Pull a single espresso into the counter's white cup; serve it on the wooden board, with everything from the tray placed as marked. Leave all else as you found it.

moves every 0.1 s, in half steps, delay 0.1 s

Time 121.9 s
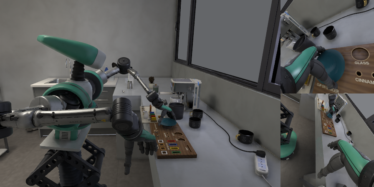C514 R499585378500600500544500590096t515488623i521606624m504606625r487607622l472604602e409542354 L547620532507600494417503445096t515521618i521386620m503390623r488394622l472396603e472532576

hold
hold
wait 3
L500502500497500497500
L500504500496500496500
L497506500496500496500
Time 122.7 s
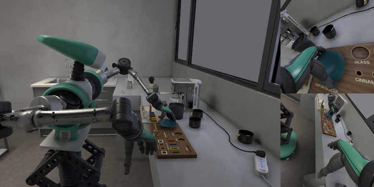C514 R499585378500600500544500590096t515488623i521606624m504606625r487607622l472604602e409542354 L547621532508599493417503445096t515521618i521386620m503390623r488394622l472396603e472532577

L497506500497500497500
L500506500
L500506500
L500506500
L499506499
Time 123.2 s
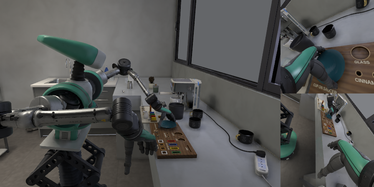C514 R499585378500600500544500590096t515488623i521606624m504606625r487607622l472604602e409542354 L547623532510599492417504444096t515521618i521386620m503390623r488394622l472396603e472534577

L500504500
Lt497493502m501506501r501504501
L500498500
hold
hold
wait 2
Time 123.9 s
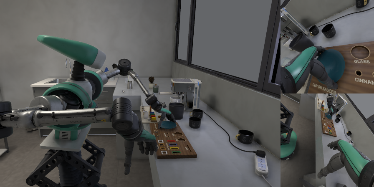C514 R499585378500600500544500590096t515488623i521606624m504606625r487607622l472604602e409542354 L547624532510599492417504445096t514521618i521386620m504390623r488394622l472396603e472534577

hold
Li500509503m500505501r501503501
Lt497497501i500504502m500502501r500501500
Lt500501500i500499500m500499500r500499500
Lt500501499i500499499m500499499l500499499
Lt500502499i500499499m500499499r500498499l500498498
Lt501502498i500498498m500498498r500498499l500497498
Lt504505497i500495496m500495496r500495497l500494496
Lt498508494i500492493m500488491r500489492l499487490
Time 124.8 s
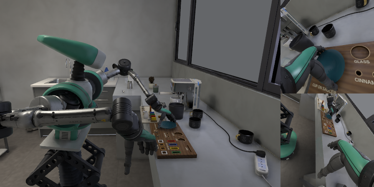C514 R499585378500600500544500590096t515488623i521606624m504606625r487607622l472604602e409542354 L547624532510599492417504445096t515525616i521383618m504387621r488391621l472394601e472534577

Lt499506496l499488490
Lt498502498i500496497m500493495r500493495
Lm500498499r500493495l500496496
L500486500l500498498
L500466500
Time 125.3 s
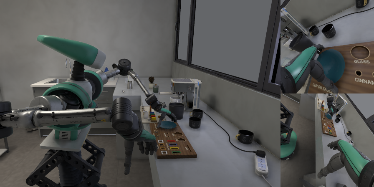C514 R499585378500600500544500590096t515488623i521606624m504606625r487607622l472604602e409542354 L547623532510599492417504445096t515531612i522376612m504376613r487377610l471380589e472533577

L500454500
L497454500
L499468501
hold
L500498500
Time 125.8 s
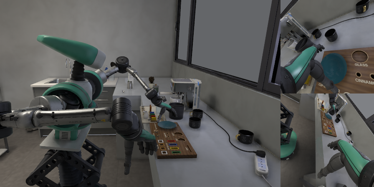C514 R499585378500600500544500590096t515488623i521606624m504606625r487607622l472604602e409542354 L547614532510599492417504444096t515531612i522376612m504376613r487376610l471380589e469529578

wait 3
Li499501500
Lt501497503i498504504m500513503r500505502
Lt502492507i496510508m500549500r500535507l501515511
Lt500486509i495515510m501572477r501572489l504550516
Lt502485508i496515508m502562462r502574460l507576492
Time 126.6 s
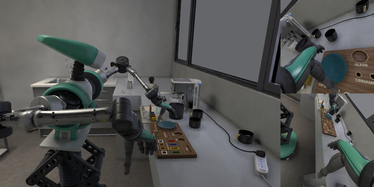C514 R499585378500600500544500590096t515488623i521606624m504606625r487607622l472604602e409542354 L547614532510599492417504445096t515528615i519379616m504394617r487386613l471383592e469529578

Lt500489505r502546452l506562462
Lm501509484l504531457
Lt499498501m501502493r501502492l501506478
Lm500501494r501500498l501500492
L500496506499502499500t499495501i499504501m500501496r500500498
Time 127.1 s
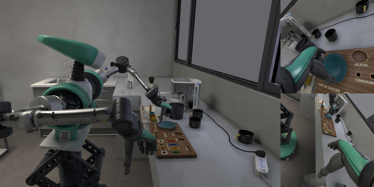C514 R499585378500600500544500590096t515488623i521606624m504606625r487607622l472604602e409542354 L547614532510599492417504445073t516513623i515394624m506456577r490460569l478461563e469529578

L498486518499506499500t499490502i499510502r500500497
L495480539496512498500t500486501i500513501l500500499
L491482567493520495500t500488501i500514501l500500499
L489488590492528494500i500511500
L489490601490534495500i500512500
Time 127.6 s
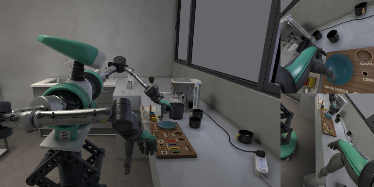C514 R499585378500600500544500590096t515488623i521606624m504606625r487607622l472604602e409542354 L547611540511599488413504452052t515500626i515408625m506457575r490460566l479461560e461530586

L488490604489534494500t500498498i500511500
L490492600491532492500t500493499i500511500
L489496587492530494500t500490500i500512500
L494506565496522496500t500489500i500513500
L496512541497514497500t500489500i500512500
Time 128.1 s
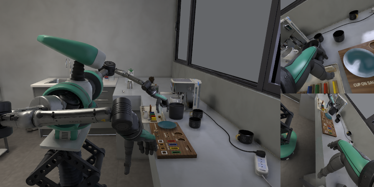C514 R499585378500600500544500590096t515488623i521606624m504606625r487607622l472604602e409542354 L544609566511596476402506480031t515489625i515428626m506457574r490460566l478461560e437542602

L498510518t500490500i500507500
L500502506t500490500i500504500
Lt500489500
Lt500499499i500503499
Lt500494498i501508497m500500498r500500498l500500499
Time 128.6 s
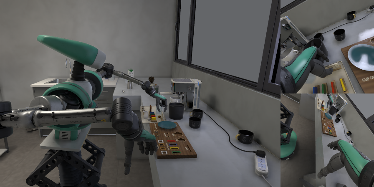C514 R499585378500600500544500590096t515488623i521606624m504606625r487607622l472604602e409542354 L543611570511596475401507484011t515473625i515438626m506457574r490460566l478461560e436543603

Lt500496500i500500499m500499500r500499500l501500500
L501512499t500496500i500502500m500499500
L501526499500498500500t501492498i501506498m500500498r500500498l500500498
L500534500t501487496i502514496m500500497r500500497l500500497e510508499
L500532500t499501501i499495501m500501501r500500501l500500501e510510499
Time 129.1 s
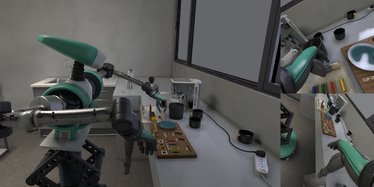C514 R499585378500600500544500590096t515488623i521606624m504606625r487607622l472604602e409542354 L544614570511596475402507483000t516466623i517445623m506456573r490460565l479461558e438543603

L500520500t499505502m500500502r500500502l500500502
Lt499506502i498488503
Lt500502501i499495501
Li500499500
Lt500499500
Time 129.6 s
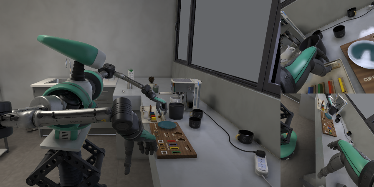C514 R499585378500600500544500590096t515488623i521606624m504606625r487607622l472604602e409542354 L544618570511596475402507483007t515469625i515437625m506456574r490460566l478461559e439544603

hold
hold
Lt500495500i500503500
Li500504500
Lt500495500
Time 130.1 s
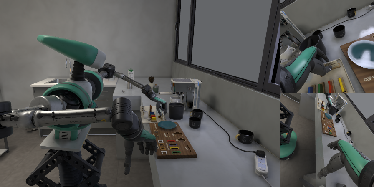C514 R499585378500600500544500590096t515488623i521606624m504606625r487607622l472604602e409542354 L544618570511596475402507483003t515466625i516439625m506456574r490460566l478461559e439544603

Lt500495500i500504500
Lt500495500i500504500
Lt500495500i500504500
Lt500497500
Lt501495498i501504498
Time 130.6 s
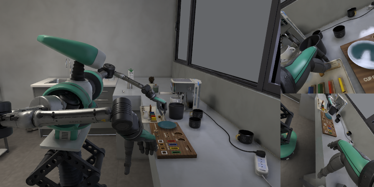C514 R499585378500600500544500590096t515488623i521606624m504606625r487607622l472604602e409542354 L544617570511596475402507483000t515460625i516444626m506456574r490460566l478461559e439544603

Lt501491497i502508497m500500497r500500497l501500498
Lt501489496i502510496
Lm500500497r500500497l501500497
Lm500500497r500500497l501500497e507480493
Lm500500497r500500497e516460485
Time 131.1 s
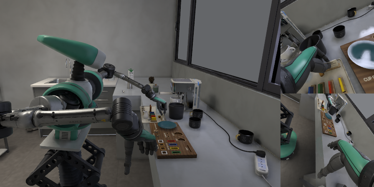C514 R499585378500600500544500590096t515488623i521606624m504606625r487607622l472604602e409542354 L544618570511596475402506483000t515459624i517445625m506456570r490460562l479461556e439543602

Lm500500497r500500497l500500498e518452481
Lm500500497r500500497l500500498e521452479
Le523450474
L499490501m500500497r500499497l500499498e516452475
L499474501
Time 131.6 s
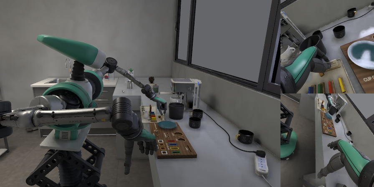C514 R499585378500600500544500590096t515488623i521606624m504606625r487607622l472604602e409542354 L544617570511596475402507483000t515459624i517445625m506456566r491460558l479460553e444530596

L488458492504502499500m500500497l500499498
L462454475512506495500
L440450463515510487500m500499498r499499499l500499499
L431446459513514478500e402522531
L437442462506516471500e399532528
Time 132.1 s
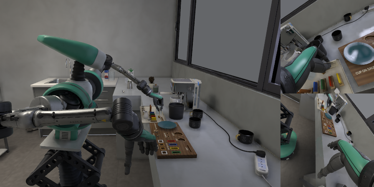C514 R499585378500600500544500590096t515488623i521606624m504606625r487607622l472604602e409542354 L536607565517597482402515488000t515459624i517445625m506455563r490459557l478459551e435527598

L449440470500516467500r500498499l500499500e406526517
L462438478496516466500e416520508
L470440478492514467500e428526503
L482446462490514468500e446542508
L501460435492510470500e483566517
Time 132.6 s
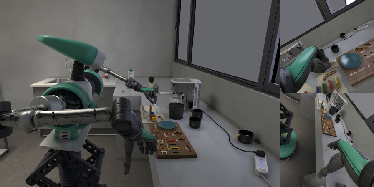C514 R499585378500600500544500590096t515488623i521606624m504606625r487607622l472604602e409542354 L525589557544586476411546500000t515459624i517445625m506455563r490457556l478458551e408537603

L518474412494506476500e530586522
L531490397495502483500
L538502396498498489500
L543510398499494493500
L544514399500494494500
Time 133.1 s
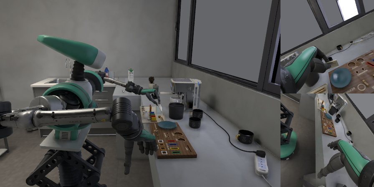C514 R499585378500600500544500590096t515488623i521606624m504606625r487607622l472604602e409542354 L533587532556578473419558499000t515459624i517445625m506455563r490457556l478458551e425566606

L544518399500494497500e615626448
L544522399500494500500e610604431
L544524399501492501500e604588418
L544524399501492501500e594574410
L542526403501494501500e584558408
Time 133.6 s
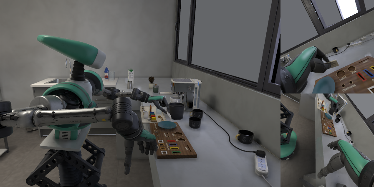C514 R499585378500600500544500590096t515488623i521606624m504606625r487607622l472604602e409541354 L543592510557578476419558495000t515459624i517445625m506455563r490457556l478458551e448588593

L542526406501494501500e573544408
L540526410500494500500e563534409
L539524412500494500500t502490497e555524411
L537526416501494501500e547518412
L537524419501494501500e542512415
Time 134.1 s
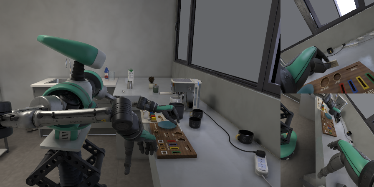C514 R499585378500600500544500590096t515488623i521606624m504606625r487607622l472604602e409542354 L554599486557580480418557491000t515459624i517445625m506455563r490457556l478458551e467600569

L534528424501494501500e534508418
L531532430500494500500e526506424
L529536439499494501500e519500435
L521542457e514498458
L510546478e502502482
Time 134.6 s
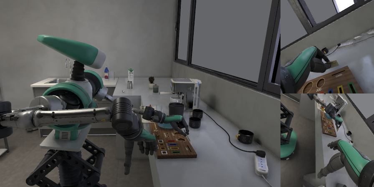C514 R499585378500600500544500590096t515488623i521606624m504606625r487607622l472604602e409541354 L563607468557581483418555486000t515459625i517445625m506455563r490457556l478458551e475601548

L502538496
L500520503
hold
hold
hold
L499500501500498497500
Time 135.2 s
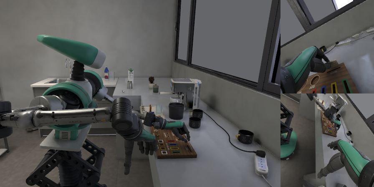C514 R499585378500600500544500590096t515488623i521606624m504606625r487607622l472604602e409541354 L563614467557581483418555486000t515459625i517445625m506455563r490457556l478458551e475602546

L496502501500496492500
L493502498501496489500
L493502498499498490500
L493502498499498493500
L494504500
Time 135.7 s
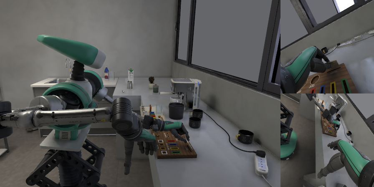C514 R499585378500600500544500590096t515488623i521606624m504606625r487607622l472604602e409541354 L562614467563576485422561484000t515459625i517445625m506455563r490457556l478458551e473604546

L494504500
L494504500
L494502500500500503500
L499498499501500507500
L506496500499500514500
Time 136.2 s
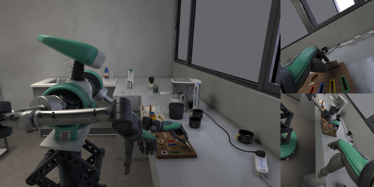C514 R499585378500600500544500590096t515488623i521606624m504606625r487607622l472604602e409541354 L561615466562577485421560484000t515459625i517445625m506455563r490457556l478458551e473604546

L511494501499498520500
L514494501497498524500
L514494501499498525500
L514494501499498525500
L514494501499498525500e521476484
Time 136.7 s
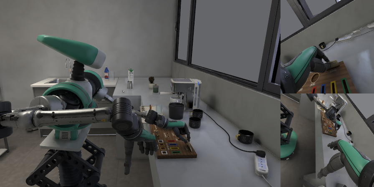C514 R499585378500600500544500590096t515488623i521606624m504606625r487607622l472604602e409541354 L564614467547587485412544482000t515459625i517445625m506455563r490457556l478458551e476602543

L516494499499498525500
L516496499499498525500
L514498498497500524500
L513500499497500524500
L511502501497498521500
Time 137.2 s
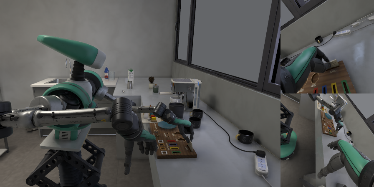C514 R499585378500600500544500590096t515488623i521606624m504606625r487607622l472604602e409542354 L566614466526595483405523481000t516459625i517445625m506455563r490457556l478458551e480596537

L510504502496498514500
L507508505494500508500
L503510506491500502500
L500500500501500499500
L500498497
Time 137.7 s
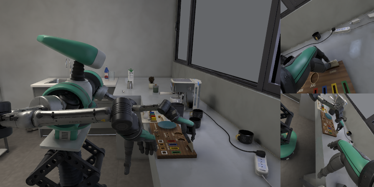C514 R499585378500600500544500590096t515488623i521606624m504606625r487607622l472604602e409542354 L567614466518596479403514480000t516459625i517445625m506455563r490457556l478458551e482594535

hold
hold
hold
hold
L499494499
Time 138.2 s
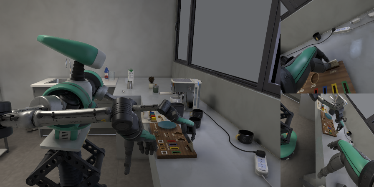C514 R499585378500600500544500590096t515488623i521606624m504606625r487607622l472604602e409542354 L568614466518597481403514480000t516459625i517445625m506455563r490457556l478458551e482594534

L497488500500500497500
L493488498501500486500
L489496499503500476500
L484500501502502469500
L483502502502502466500
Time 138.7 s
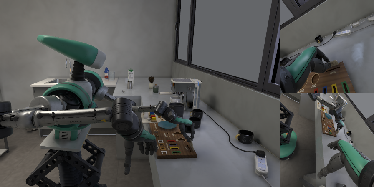C514 R499585378500600500544500590096t515488623i521606624m504606625r487607622l472604602e409542354 L566612466532593482406529481000t516459625i517445625m506455563r490457556l478458551e480597538

L483504502503502465500
L483504499505502463500
L485504498503502468500e483518523
L486504499503502473500
L490502501501500480500
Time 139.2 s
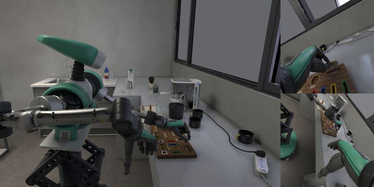C514 R499585378500600500544500590096t515488623i521606624m504606625r487607622l472604602e409542354 L564613466556581484417553483000t516459625i517445625m506455563r490457556l478458551e475602543

L494500500501500489500
L497500500500500494500
hold
hold
hold
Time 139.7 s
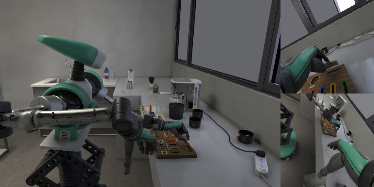C514 R499585378500600500544500590096t515488623i521606624m504606625r487607622l472604602e409542354 L563613466562577485422560483000t516459625i517445625m506455563r490457556l478458551e474604545

L501500501500500503500
L501500501500502508500
L500502500501502516500
L500502500502504520500
L499502499500502518500
L497502500501502513500
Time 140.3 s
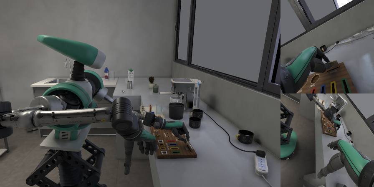C514 R499585378500600500544500590096t515488623i521606624m504606625r487607622l472604602e409542354 L563614466553583484415551485000t516459625i517445625m506455563r490457556l478458551e475602544

L496504501t503489496i501508497
L496504501500500503500
L494504500
L494502500
L496502501500500503500t501491496i501509497
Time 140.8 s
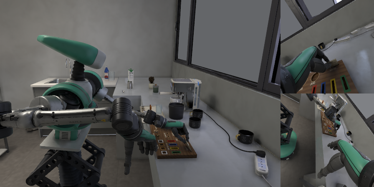C514 R499585378500600500544500590096t515488623i521606624m504606625r487607622l472604602e409542354 L561615466549586484413547485000t516458624i516444625m506455563r490457556l478458551e475603544

L500500500500500508500
L506496500499500514500
L511494501499498520500
L514494501500498524500
L516494499499498525500e521472481
